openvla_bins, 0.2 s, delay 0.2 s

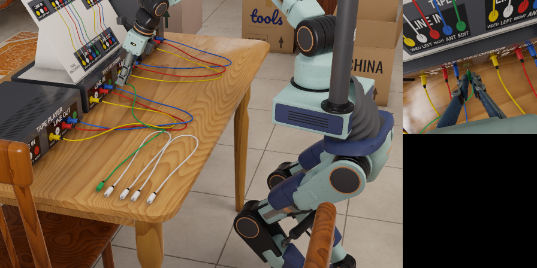R -249 -177 1947, -40 74 54, 29 -45 84, 11. Base. Camera 1571, -1 -88 -47

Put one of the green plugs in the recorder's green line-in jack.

125 128 129 128 128 128 1 128 128 128
